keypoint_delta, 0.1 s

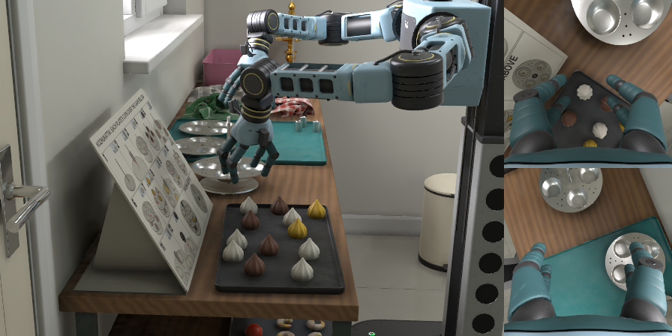R -8 403 1878, -18 87 -46, -92 2 40, 112, tips 19 -66 131, 19 66 132, -19 66 131, -19 -66 131. L -9 467 1477, -14 95 29, 84 -4 54, 54, tips 19 33 131, 19 -38 131, -19 -36 131, -19 38 132. Base. Camera 564, 0 30 95, 100 -1 0

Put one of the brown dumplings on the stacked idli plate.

R526469557477505499501507542t500499500i500500500m500500500r500500500 L498503469495512461532509463t500494500i500511500m500509500r500489500 B500500500
